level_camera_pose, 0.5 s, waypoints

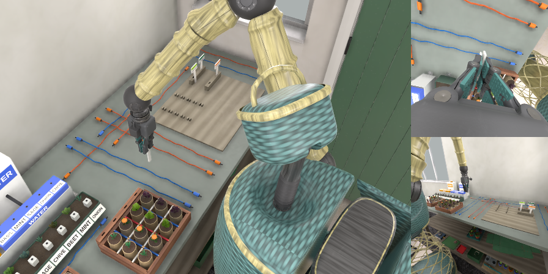R -206 1040 886, 1 100 0, 86 0 -51, 3. Base. Camera 2060, 0 75 67, 100 -1 0
R448760471501600500586500449003 B500500500

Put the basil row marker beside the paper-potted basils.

R437760446500600500587500451000
